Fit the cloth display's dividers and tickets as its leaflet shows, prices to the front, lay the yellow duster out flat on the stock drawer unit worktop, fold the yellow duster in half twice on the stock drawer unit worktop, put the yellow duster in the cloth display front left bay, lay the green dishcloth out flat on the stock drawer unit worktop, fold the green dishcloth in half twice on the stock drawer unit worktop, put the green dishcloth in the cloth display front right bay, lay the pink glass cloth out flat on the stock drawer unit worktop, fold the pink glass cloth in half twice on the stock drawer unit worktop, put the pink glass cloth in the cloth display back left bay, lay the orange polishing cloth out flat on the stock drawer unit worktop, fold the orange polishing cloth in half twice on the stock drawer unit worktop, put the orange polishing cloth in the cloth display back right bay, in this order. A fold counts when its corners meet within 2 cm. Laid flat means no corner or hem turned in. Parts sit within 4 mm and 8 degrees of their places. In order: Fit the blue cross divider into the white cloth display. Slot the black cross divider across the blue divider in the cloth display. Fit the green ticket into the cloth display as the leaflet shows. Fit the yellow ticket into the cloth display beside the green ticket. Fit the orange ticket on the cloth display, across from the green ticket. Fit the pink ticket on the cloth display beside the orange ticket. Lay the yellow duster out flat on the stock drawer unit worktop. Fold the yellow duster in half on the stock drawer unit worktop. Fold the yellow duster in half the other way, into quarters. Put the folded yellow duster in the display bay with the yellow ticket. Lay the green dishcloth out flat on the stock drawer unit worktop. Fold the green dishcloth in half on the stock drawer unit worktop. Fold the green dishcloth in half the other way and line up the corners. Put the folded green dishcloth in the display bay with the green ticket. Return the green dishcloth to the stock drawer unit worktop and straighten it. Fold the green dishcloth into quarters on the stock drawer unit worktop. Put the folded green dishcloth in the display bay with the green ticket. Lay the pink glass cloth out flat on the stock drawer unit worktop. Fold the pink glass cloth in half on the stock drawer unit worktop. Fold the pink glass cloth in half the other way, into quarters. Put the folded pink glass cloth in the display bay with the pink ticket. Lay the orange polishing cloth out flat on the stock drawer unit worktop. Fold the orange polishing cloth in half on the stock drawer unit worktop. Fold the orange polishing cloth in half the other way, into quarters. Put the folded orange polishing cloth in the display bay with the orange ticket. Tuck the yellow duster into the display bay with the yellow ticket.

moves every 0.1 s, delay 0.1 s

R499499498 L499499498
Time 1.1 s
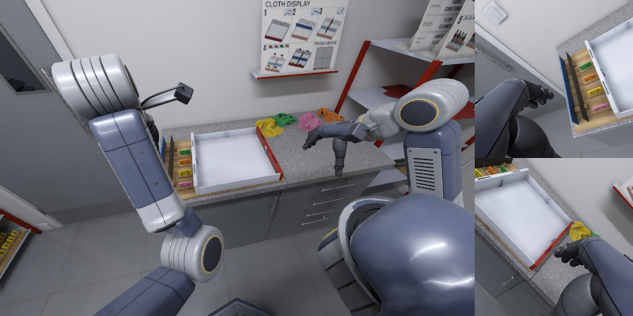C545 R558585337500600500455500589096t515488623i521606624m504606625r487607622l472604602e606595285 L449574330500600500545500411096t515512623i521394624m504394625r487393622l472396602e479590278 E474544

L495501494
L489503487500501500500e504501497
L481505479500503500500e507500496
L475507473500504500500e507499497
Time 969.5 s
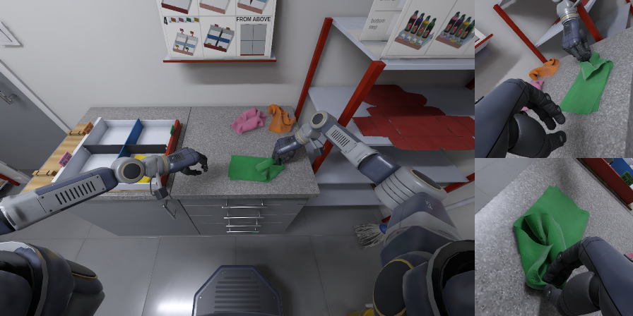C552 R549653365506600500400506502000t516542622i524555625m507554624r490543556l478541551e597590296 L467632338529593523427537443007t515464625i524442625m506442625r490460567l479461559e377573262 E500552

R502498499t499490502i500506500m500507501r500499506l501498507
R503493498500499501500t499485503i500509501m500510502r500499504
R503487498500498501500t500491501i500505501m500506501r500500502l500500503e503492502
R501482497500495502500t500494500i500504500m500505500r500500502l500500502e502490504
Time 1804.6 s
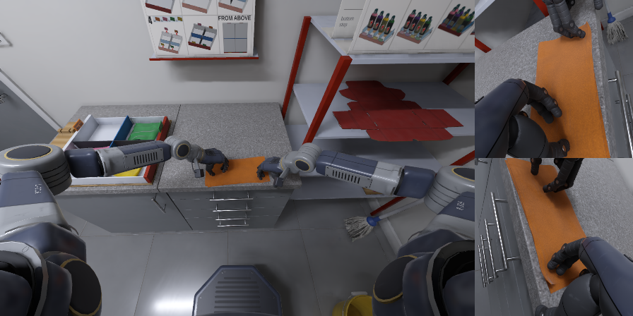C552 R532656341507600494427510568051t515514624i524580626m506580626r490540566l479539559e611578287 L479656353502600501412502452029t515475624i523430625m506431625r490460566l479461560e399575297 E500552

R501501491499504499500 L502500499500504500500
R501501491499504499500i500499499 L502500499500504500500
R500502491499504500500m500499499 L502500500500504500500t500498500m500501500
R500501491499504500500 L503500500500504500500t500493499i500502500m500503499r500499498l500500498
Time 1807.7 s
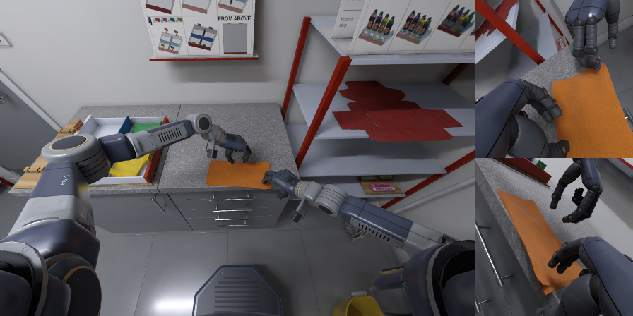C552 R534655332476593527438464570058t515511624i524583625m506583625r490540566l479539559e619594252 L503642359506600501402506483031t515476625i523430625m506430625r490460566l479461560e417577308 E500552

R494508501509499508500 L522503504500506501500
R493508501509500508500t500499500m500501500 L522503503501506502500
R493507500509500508500 L522503503501506502500e529499510
R493507500509499508500 L522503503500506502500e530499508
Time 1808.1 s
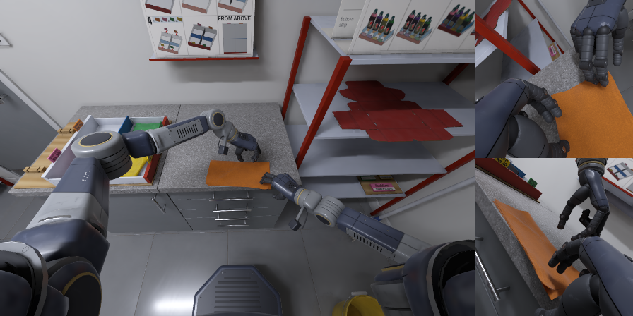C552 R531658333465585539443447563059t515510624i524584625m506584625r490540566l479539559e616601247 L513644360503600500400503492031t515476625i523430625m506430625r490460566l479461560e429578312 E500552

R494507501508499508500 L521503503500506502500e532501506
R494506500507500506500i500501500 L518503503500505501500e528502504
R495504500506500505500 L513502502500504501500
R497503499504500503500 L508500500
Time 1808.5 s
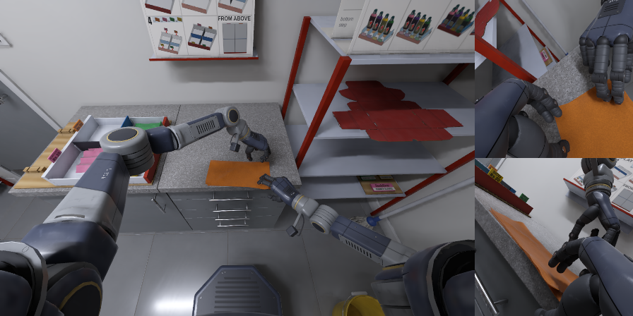C552 R528660334456576548449435556059t515510624i524584625m506584625r490540566l479539559e612605246 L521645362501600500400501501031t515476625i523430625m506430625r490460566l479461560e440578315 E500552

L503499499501501500500
hold
hold
hold
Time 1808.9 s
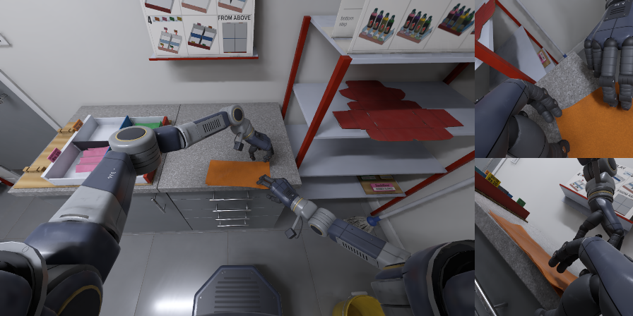C552 R528661334454574550450432554060t515510624i524584625m506584625r490540566l479539559e612606246 L523645363500600500400500502031t515476625i523430625m506430625r490460566l479461560e442578315 E500552

R499499500
L498499499
R498499500
hold
R499499499
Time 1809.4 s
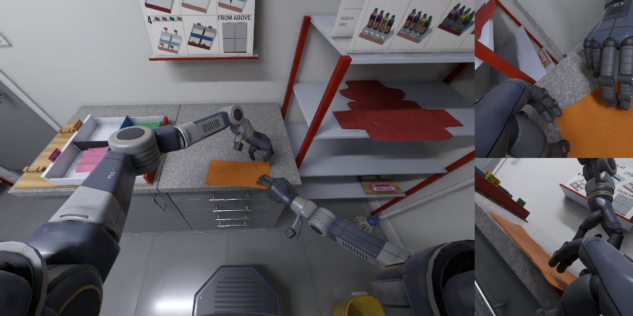C552 R527660335454574550450432554060t515510624i524584625m506584625r490540566l479539559e612606246 L522645363500600500400500502031t515476625i523430625m506430625r490460566l479461560e441578315 E500552

hold
Ri500499500
R499500501
R498499502t500501500
R497499503t501506500i500498500m500497500
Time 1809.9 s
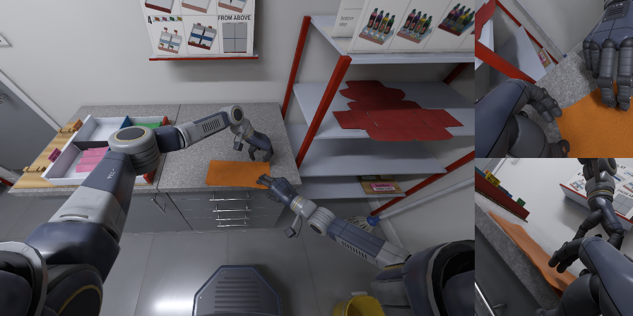C552 R527660335454574550450432554059t515510624i524584625m506584625r490540566l479539559e612606247 L522645363500600500400500502031t515476625i523430625m506430625r490460566l479461560e441578315 E500552

R498499503t500502500m500498500
R498499503t500506500i500496500m500497500
R498499503t500499500i500499500m500499500
Rm500501500
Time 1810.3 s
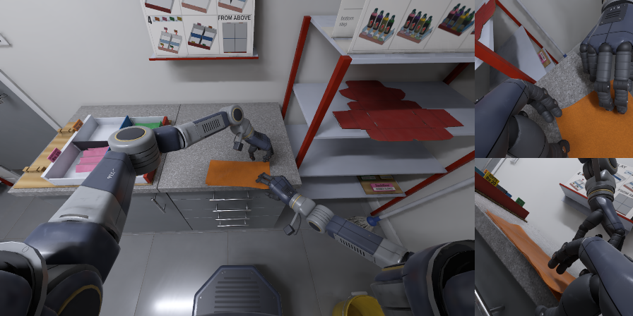C552 R527660337454574550450432554052t515514624i524581625m506581625r490540566l479539559e611606248 L522645363500600500400500502031t515476625i523430625m506430625r490460566l479461560e441578315 E500552

Rt500497500i500501500m500501500
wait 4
R499500500
R499499501
R499499502
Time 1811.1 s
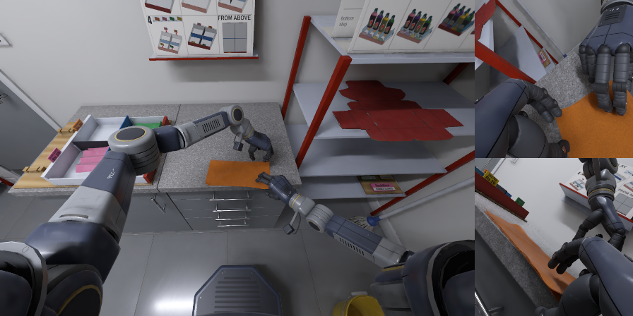C552 R527660338454574550450432554055t515512624i524581625m506582625r490540566l479539559e611606249 L522645363500600500400500502031t515476625i523430625m506430625r490460566l479461560e441578315 E500552

R499499502
R499499503
R499499503
R499499503
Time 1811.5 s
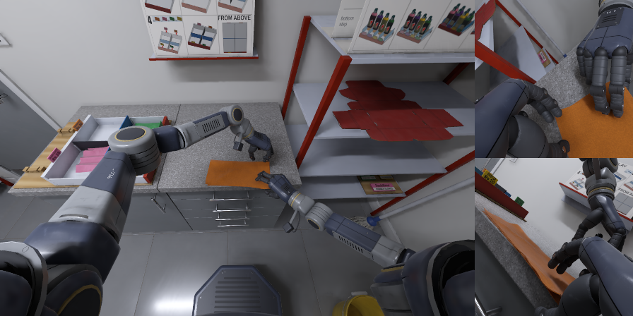C552 R526660339454574550450432554055t515512624i524581625m506582625r490540566l479539559e611606250 L522645363500600500400500502031t515476625i523430625m506430625r490460566l479461560e441578315 E500552

R499499503
hold
R499500500
hold
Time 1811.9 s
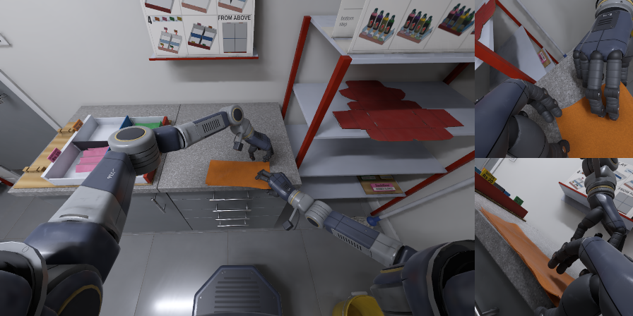C552 R526660340454574550450432554055t515512624i524581625m506582625r490540566l479539559e611607251 L522645363500600500400500502031t515476625i523430625m506430625r490460566l479461560e441578315 E500552

hold
R500498498t500501500i500499500
R501497496500499501500t500506500i500497500m500497500
R502497496t500504500
R501497496t500505500i500495500m500491500
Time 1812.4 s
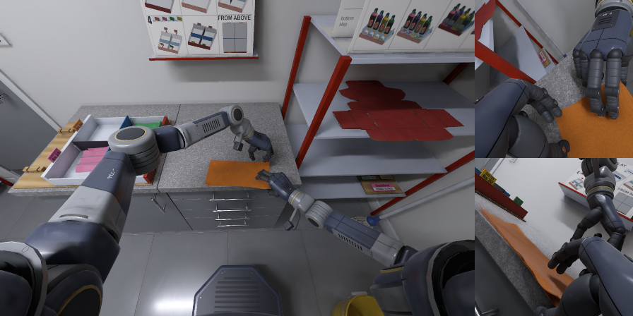C552 R527660340454573550450432554053t515513624i524580625m506582625r490540566l479539559e611606251 L523645363500600500400500502031t515476625i523430625m506430625r490460566l479461560e441578315 E500552

R501497496t500504500i500495500m500495500
R502497496t500508500i500492500m500492500
R502496496t500510500i500495500
R502497496t500507500i500492500m500492500
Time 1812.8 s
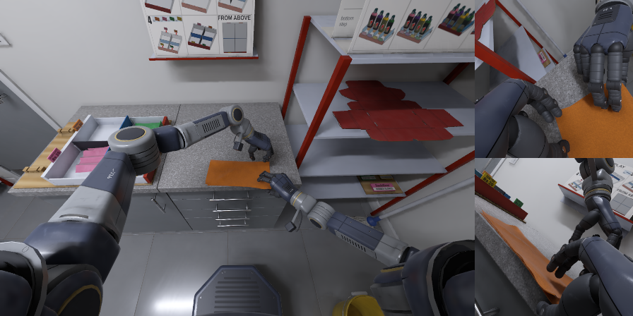C552 R528659338453573549450432554036t515521625i524572625m506572625r490540566l479539559e613604250 L522645363500600500400500502031t515476625i523430625m506430625r490460566l479461560e441578315 E500552

R502498497i500495500
R501498497t500507500i500492500m500492500
R501497497t500504500i500495500
R501497497t500505500i500495500m500495500
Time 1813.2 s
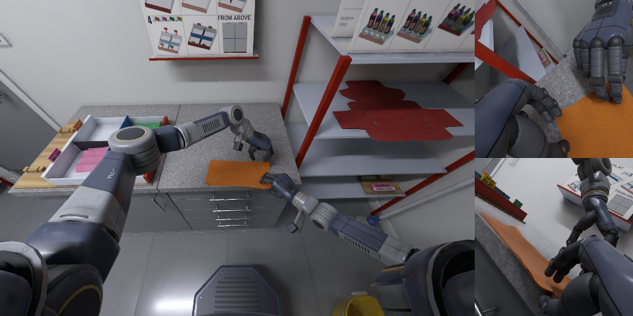C552 R529658337453573549450432554020t515529625i524564625m506564626r490540566l479539559e613603249 L522645363500600500400500502031t515476625i523430625m506430625r490460566l479461560e441578315 E500552

R501498497t500505500i500495500m500495500
R501499497i500495500m500495500
R501499497t500505500i500495500m500494500
R500499497t500505500i500495500m500494500
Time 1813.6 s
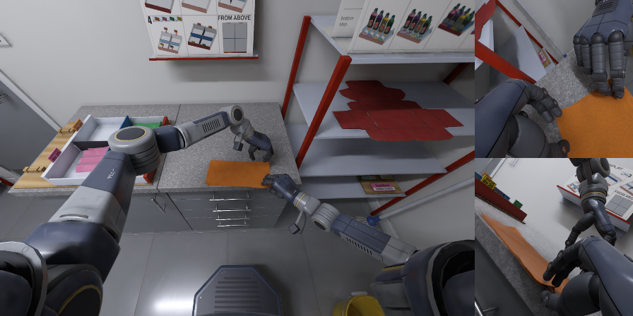C552 R530657337453573549450432554008t515535625i524558626m506557626r490540566l479539559e614602248 L522645363500600500400500502031t515476625i523430625m506430625r490460566l479461560e441578315 E500552

Rt500505500i500495500m500494500
Rt500505500i500494500m500494500
R499499499t500507499i500493499m500493499
Rt500509499i499492498
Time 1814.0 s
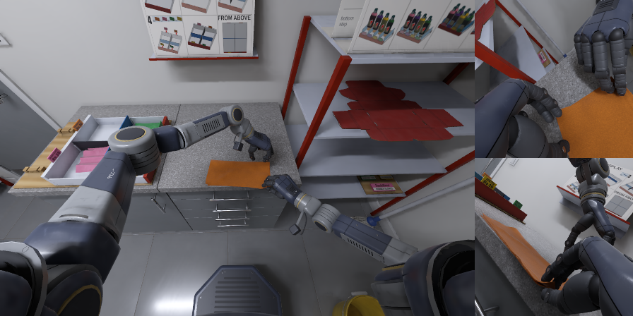C552 R530657336453573550450432554002t515536626i525554626m507552627r490540566l479539559e614602248 L522645363500600500400500502031t515476625i523430625m506430625r490460566l479461560e441578315 E500552

Rt500512496i498495498m499495497
Rt501520493i497492497m498491495r500500497l500501498
Rt502528489i496488495m498487492l500500497
Rm499487493r500500497l501500497
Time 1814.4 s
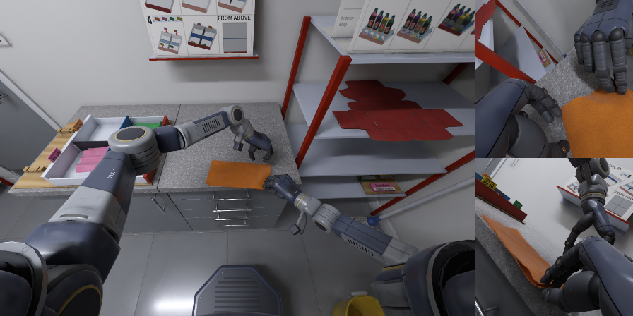C552 R530657336453573549450432554000t514537626i525552626m505551626r490540564l479540557e614602248 L522645363500600500400500502031t515476625i523430625m506430625r490460566l479461560e441578315 E500552

Rr500500497l501500498
Rr500500497l501501498
Rr500500497l500500498
Rr500500497l500500498
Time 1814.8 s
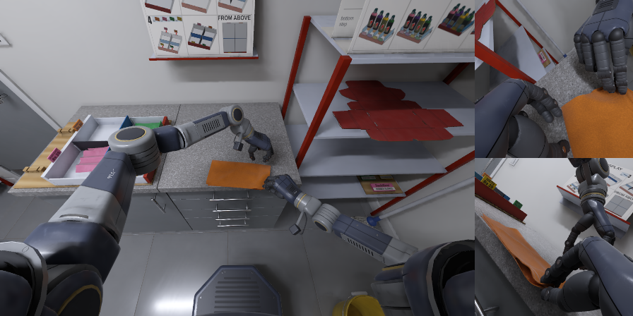C552 R530657336453573549450432554000t515537626i525552626m508552627r490540560l479540555e614602248 L522645363500600500400500502031t515476625i523430625m506430625r490460566l479461560e441578315 E500552

Rl500500498
Rr500501498l500501498
L500500499
Rr500501498l500501499 L502501497500501500500
Rr499501499l500501499 L505502495
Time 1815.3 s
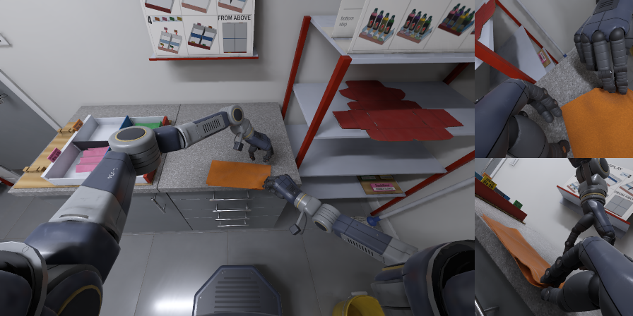C552 R530657336453573549450432554000t515537626i525552626m508552627r491541557l479541552e614602248 L523646362500600500400500503031t515476625i523430625m506430625r490460566l479461560e442578315 E500552

L508503494500502500500
Rr499501499l500501499 L509504494500502500500
Rr500502499 L510505493500502500500
L511505493500503500500
